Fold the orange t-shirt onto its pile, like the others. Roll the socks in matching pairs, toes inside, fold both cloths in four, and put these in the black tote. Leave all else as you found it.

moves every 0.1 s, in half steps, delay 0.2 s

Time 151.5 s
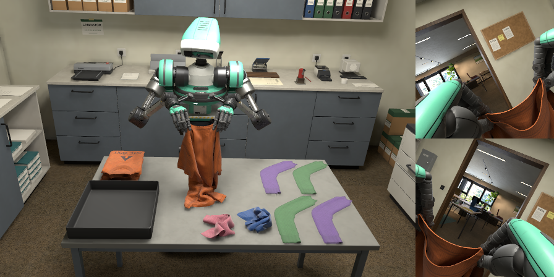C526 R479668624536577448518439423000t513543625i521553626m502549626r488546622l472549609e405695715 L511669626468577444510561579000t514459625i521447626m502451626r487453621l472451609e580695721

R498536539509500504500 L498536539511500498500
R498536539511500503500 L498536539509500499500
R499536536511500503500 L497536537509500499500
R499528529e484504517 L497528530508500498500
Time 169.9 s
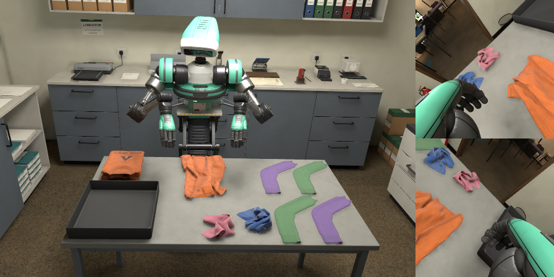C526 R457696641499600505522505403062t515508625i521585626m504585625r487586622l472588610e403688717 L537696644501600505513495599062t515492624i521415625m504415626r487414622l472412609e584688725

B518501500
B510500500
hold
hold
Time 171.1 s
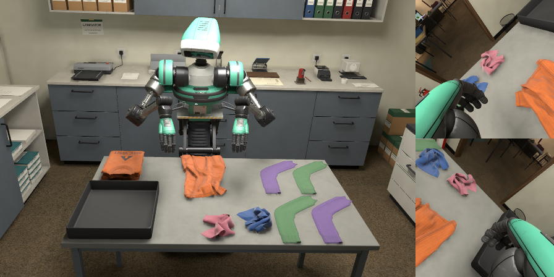C526 R458695633499600505523505403062t515508625i521585626m504585625r487586622l472588610e404688708 L538695636501600505513495599062t515492624i521415625m504415626r487414622l472412609e584688717

R526536470500504496500t500501500 L489536481499496506500
R533544466499504494500t500503500r500498500 L486544478499496506500l500501500
R534548463497504495500t501508500i500496500m500497500 L484548477498496504500t500499500i500501500r500501500
R534548463497504495500t500499500i500502500m501500500l500499500 L484548477498496504500r500502500l500501500
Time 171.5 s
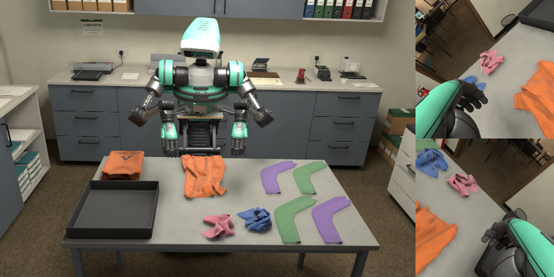C526 R463702627502600505520504402060t515510625i521585626m504584625r488585622l472587610e408690707 L535702633498600504511496599060t515491624i521415625m504416626r487415622l472413609e582691718

R536548464497504495500t500503500i500498500m500498500 L484546477496496505500t500495500i500503500m500502500
R535548462497504495500t500497500m500499500r500499500 L485548476497496507500t500498500i500502500l500501500
R535548462498504497500m500499500l500499500 L485548476499496506500t500496500i500502500
R534546463497504495500t500499500m500499500r500498500 L485546476498496504500t500499500r500501500l500501500
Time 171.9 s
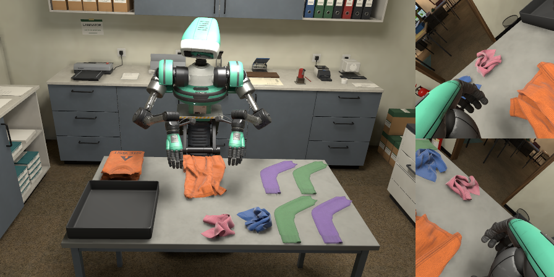C526 R470712620505600504518503402056t515513625i521584626m504583625r488584622l472586610e413692706 L532711629495600503509498600057t515488624i521417625m504417626r487416622l472414609e580693718

R535548465497504495500t500503500 L484546477496496505500t500501500m500501500l500501500
R535546465497504495500t500508499i500497499m500498499l500499500 L485546479496496505500t500501500
R529536471498504497500t500501500i500500499m500499500 L488538484498496504500r500501500
R518524480498504497500t500497500i500499500 L493524488499496503500
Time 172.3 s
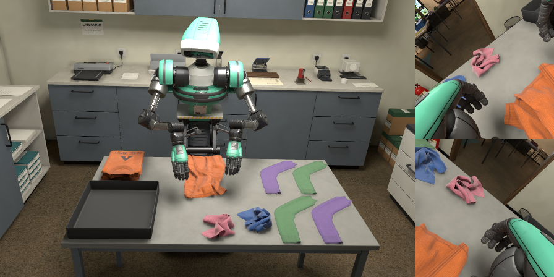C526 R478723610509600502515501401052t515515625i521582626m504581625r488582622l472584610e424692703 L528723623491600501505500600055t515488624i521418625m504418626r487417622l472416609e574696719

R508512490i500501500 L496512493
Rt500498500
hold
hold
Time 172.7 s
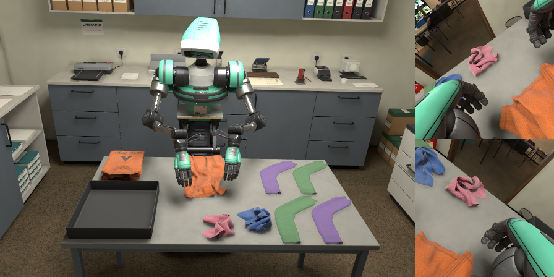C526 R481727607510599501513500401053t515513625i521581625m504581625r488582622l472584610e427692702 L527727621489599501504500600055t515488624i521418625m504418626r487418622l472416609e573697718

hold
hold
hold
L502498499
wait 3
R502514496503500501500 L497514499500498500500
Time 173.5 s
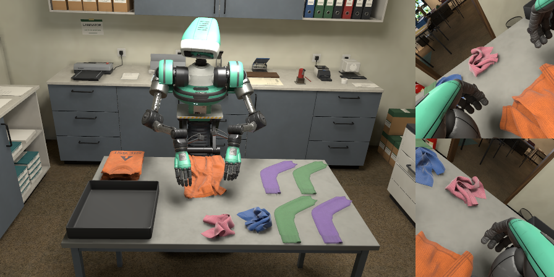C526 R481727608510599501513500401054t515512625i521582625m504581625r488582622l472584610e427692702 L527727621490599501504500600055t515488624i521418625m504418626r487418622l472416609e573697718

R503530493504502500500 L492532495500496500500
R504542491506502501500 L490546492500494500500
R504548491507502500500 L489552490500494500500
R504546491507504500500 L491552494500492500500
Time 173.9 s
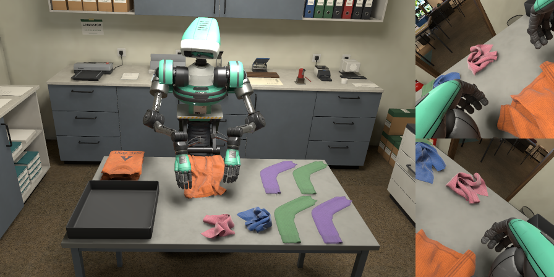C526 R481732606510599504512503401054t515512625i521582625m504581625r488582622l472584610e429692702 L526732620489599500501500600055t515488624i521418625m504418626r487418622l472416609e571698719

R503542493507504500500 L493548497500492500500
R501536497506502501500 L497540499498494501500
R500530500 L499532498
R500522500 L500526500500498500500
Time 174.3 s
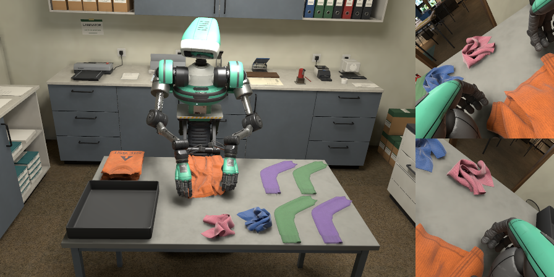C526 R481742605510599509510508401054t515512625i521582625m504581625r488582622l472584610e434690700 L525743619489599500496500600055t515488624i521418625m504418626r487418622l472416609e567701720

R501518502 L500520500
R500516500 L500516500
R500512500 L500512500
R498508501m500501500
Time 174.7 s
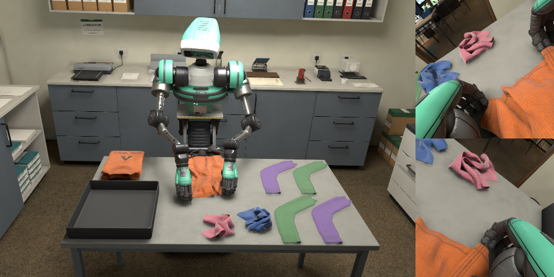C526 R482746605510599509510508401054t515512625i521582625m504581625r488582622l472584610e435691700 L525747619489599500495500600055t515488624i521418625m504418626r487418622l472416609e566701720

R499508503 L501506502
Rm500502501
hold
hold
Rt500505500i500495500m500496501r500495500l500496500 Lt500495500i500505500m500505500r500505500l500505500
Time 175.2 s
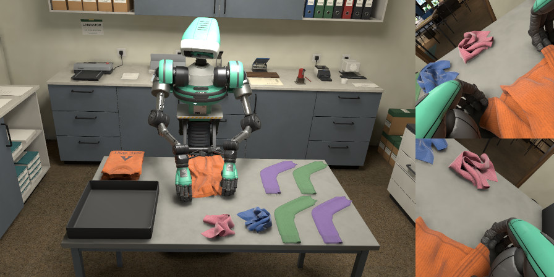C526 R482746605509599508510507401053t515512625i521582625m504580624r488582622l472584610e436691701 L525748618489599499495501600054t515488624i521418625m504418625r487418622l472416609e566702720

Rl500491499 Ll500509500
R498508501i500495500r500495500l500497499 Li500505500r500505500l500504500
Rt500504499i500495500m500496500r500495500l500497500 Lt500496500i500505500m500505500r500505500l500504500
Rt500504499m500496500l500498500 Lt500496500i500505500
Rt500504500i500497500m500496500 Lt500496500i500503500m500505500
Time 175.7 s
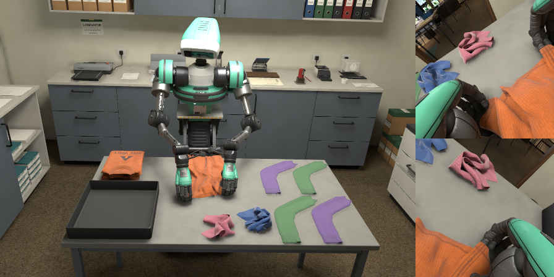C526 R482746605509599508510507401045t515516625i521576625m504578625r488577622l472578609e436691701 L525748618489599499495501600046t515483624i521424625m504422625r487423622l472422609e566702720

Rt500504500i500498500m500500501r500496500l500496500 Lt500500499i501500500m500500501r500502500l500502500
Rt501516497i500492499m500497500r500496500l500496500 Lt501489498i500506499m500503500r500505500l500504500
Rt502526493i499486497m500494499r500496500 Lt501480495i500511498m500505499l500504500
Rt501521494m500493499r500496500l501497500 Lt502478495i499512498m500506499
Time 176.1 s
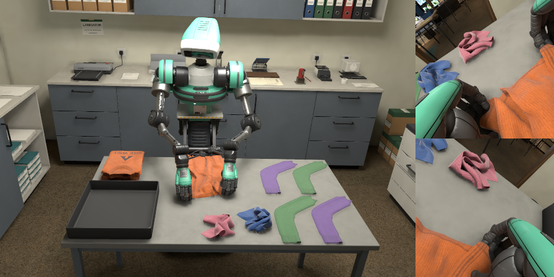C526 R482746605509599508510507401037t515521624i521572625m504575624r488572622l472574609e436691701 L525748618489599499495501600039t515480624i521427625m504425625r487427622l472425609e566702720

Rt501518494i500489497m500492499r500495500l501496500 Lt502478493i499512497m500508499r500503500l500504500
Rt501513496i500491498m500492499r500494500l500494500 Lt501484494i499511497m500508499r500504500l500505500
Rt501512496i500491498m500493499r500495500l500495500 Lt501488496i500510497m500508499r500506500l500506500
Rt501512495i499489497m500494499r500495500l500495500 Lt501489496i500511497m500506499r500506500l500505500
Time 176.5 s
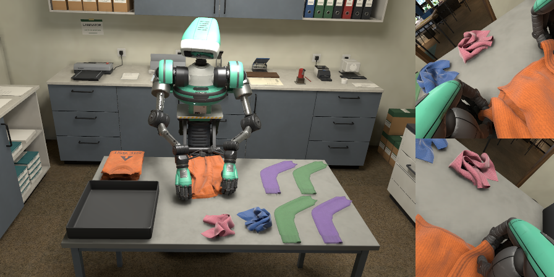C526 R482747605509599509510508401004t517544619i521560623m504566623r488566622l473569609e436691701 L525748618489599499495500600005t517456619i520440623m504432624r487432622l472430609e566702720

Rt501513494i499488496m500494499r500496500l500496500 Lt501488495i500512496m500505499r500505500l500505500
Rt501514494i500487496m500494499r500496500l500496500 Lt501487495i500514496m500504500r500505500l500504500
Ri500486496m500494499r500497500l500497500 Lt501487494m500504500l500503500
Rt501516493l500497500 Lt501486493i499515495r500503500l501503500
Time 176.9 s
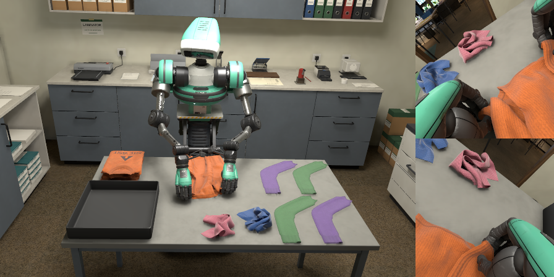C526 R482747605509599509510508401002t517544620i520560624m504562624r488560622l472563609e436691701 L525748619489599499495500600000t517455619i521440624m504440622r487438622l472437610e566702720

Rt501517492i499485495m501493498r500497500l500497500 Lt501485493i498516495m500504499r500503500l501503500
Ri499485494m501493498 Lt501484493r500503500l500503500
Rt501518492i499484494l500498500 Li499517494m500504499
R497500499m500493498r500499500 L500498500t502483492i499518494r500502500l500502500
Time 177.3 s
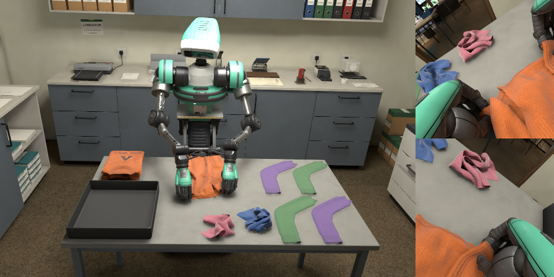C526 R482747605510599509510508401001t517544620i521559625m504561624r488557622l472559609e436691701 L525748619489599499495500600000t516455620i521440625m504442623r487443621l473441610e566702720

R494494499r500499500 L503492498t502482491m501505498r500502500l500502500
R489484497t502519491i500483494m500492497r500498500l500499500 L506482494i499519493m501505499r500502500
R485476498t502520491l500498500 L508474490t502481491r500502500l500502500
R483472496t501517492i500484494 L510470489t501487495i501515494m500503499
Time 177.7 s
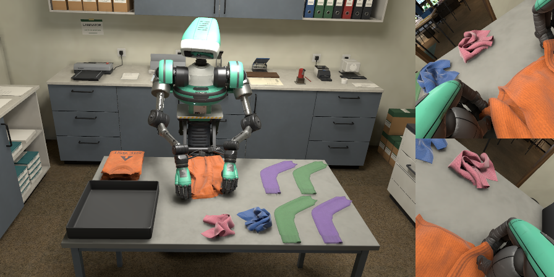C526 R481746605509599509510508401001t517544621i520559625m504560625r488555622l472557609e436691700 L525747618489599500495500600000t516455620i520440626m504444623r487445622l472444610e566702720

R482472494t500510496i500488496m501495498r500499500 L512470488t500495499i501511497m500501500
R481472493t499505498i500491497m501497499r500499500 L512470485499502498500r500501500l500501500
R481474493498496504500 L514472484500506496500
R482476494496494505500 L515474482500508496500i499511496r500502500l500501500
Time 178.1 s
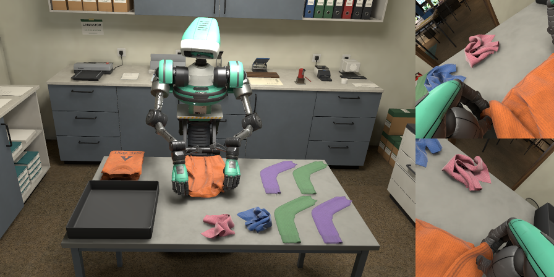C526 R477740604509599509510508401001t517543622i521559626m504559625r488554622l472555609e433690700 L528741616489599500495500600000t516455621i521441626m504444624r487447622l472445610e567700718

R481476493494492506500t499507498 L515474482499510494500i499511496
R480476491494492506500 L515474479500512493500m500501500
R480476491493492504500 L519474477500512493500
R478478490493492504500 L521474473499510494500
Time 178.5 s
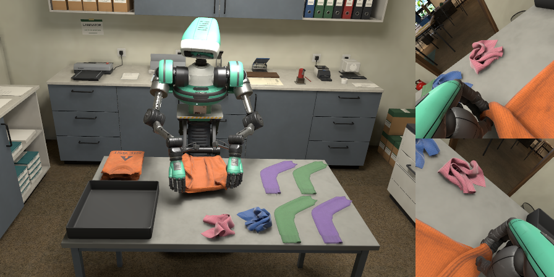C526 R473735602506600506515505401001t517542622i521558625m505559625r488553622l472555609e430689700 L531736612493600500502501600000t516456622i521441626m504445624r487449622l472446610e568696715

R477480489494492506500t500509497i499491497m500496499 L521476473499510494500t501490496i499513495m500501499
R480482491494494506500t500507497m500497499 L518480475499510494500t501487495i499514495m500502499
R484486493496496505500t500510496i499490497m500497499r500499500l500499500 L516484481500508496500t502484493i499516494m500503498
R488492496497496502500t500514494i499488496m500496498 L512490488501504497500t502481491i499518493m500504498
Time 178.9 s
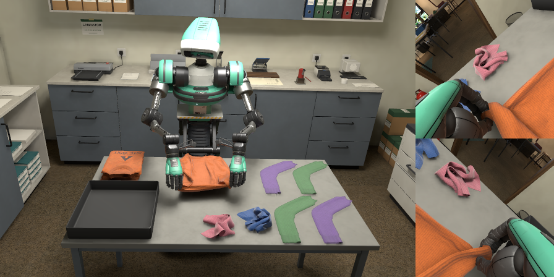C526 R468730600501600501521501402000t517542622i521557625m505557624r488553622l472555609e426688699 L535730606498600500511500599000t516456622i521442626m504445624r487449622l472446610e567690709

R493496497498498501500t501517493i499487495m500495498 Lt503479489i499520492m500505498l500501500
Rt501520491i499485494m500494498 Lt503477489
Rt502522489i499483493 Li497520492
Rt502524488i499482492m500494497r500499500l501499500 Lt502478489r500501500
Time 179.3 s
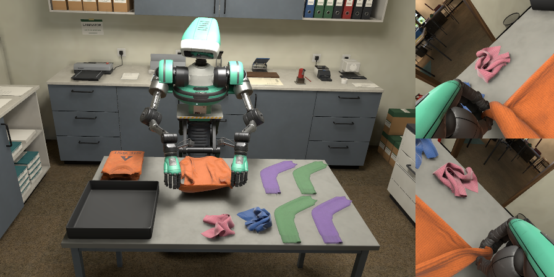C526 R467729599500600500523500403000t517542622i521557626m504556624r488552622l472554609e425688699 L536729604499600500513500599000t517455622i524442626m504447623r487449622l472447610e567688708

Rm500494497 Lt502478489i495521492m501504499l500501500
Li496522491
Rr500499500l500499500 Lr500501500l500502500
Ri496481492 Lt503477488i496523491m500505498
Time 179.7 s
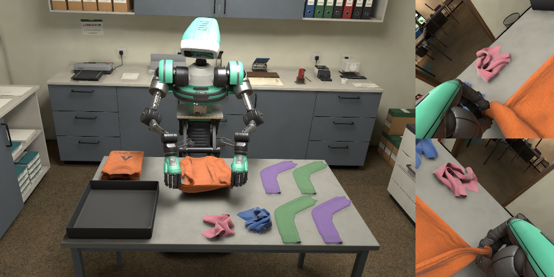C526 R467729599500600500523500403000t518544622i524558626m504553623r488551622l473554609e425687699 L536729604499600500513500599000t516454622i524441627m504448623r487450622l472448610e567688708

Lr500501500
Rm501497499
Li489518492r500501500
hold
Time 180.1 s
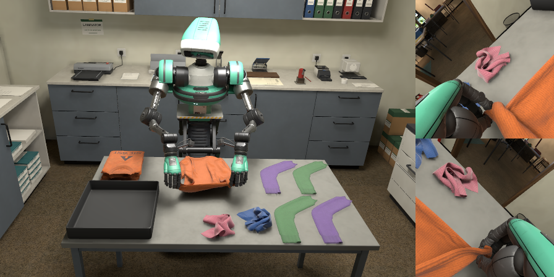C526 R467729599500600500523500403000t517544622i521558626m504552623r488551622l473553609e425687699 L536729604499600500513500599000t517452621i531445626m504449624r487451622l472449610e567688708

Ri499480492 Li493521491
Lt508479489
Rt501523488
Rm500496498l500499500 Lt508479489i503525490
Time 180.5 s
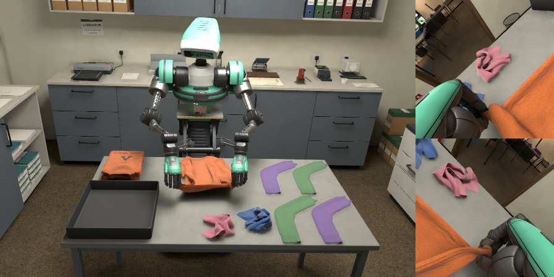C526 R467729599500600500523500403000t518544622i524558626m505553623r488551622l473553609e425687699 L536729604499600500513500599000t510451621i516440627m503447624r487451622l472449610e567688708

R497504499501502502500r500499500 L504504500
R499510498503504501500 L502510496502496499500
R500518496506506501500 L500518493504494500500l500501500
R500524493506506501500 L501526490506494499500i493522491
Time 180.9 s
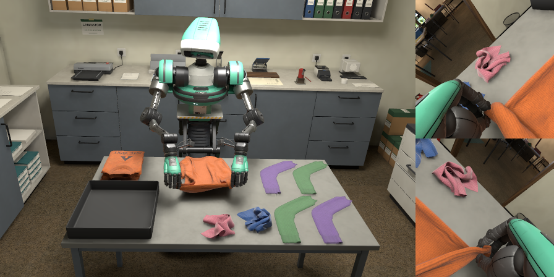C526 R467729599500600500522500402000t518545622i526558626m505552623r488550622l472552609e425687699 L537729604500600500513500599000t514451621i526442627m504448624r487451622l472449610e567688708

R500528493507508500500 L501530490508492498500
R500528493508508502500 L501530490509492499500
R499528494507506503500 L500530493507494500500t504482490i490516493
R501528497504504502500 L501530494504494500500r500501500
